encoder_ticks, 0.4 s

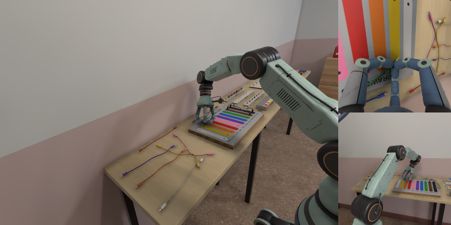R joints 20 37 66 23 92 -88, 500 -98 36, -29 45 -85, 51 82 26, 4, tips 0 -11 133, 7 4 131, -9 7 133. Torso joints 87. Base. Camera 53 584 495, 66 -62 -42, -72 -69 -9
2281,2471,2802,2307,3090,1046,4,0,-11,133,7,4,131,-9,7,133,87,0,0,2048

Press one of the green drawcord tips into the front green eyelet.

2289,2455,2767,2308,3137,1083,0,0,-5,129,4,2,130,-3,0,128,87,0,0,2048
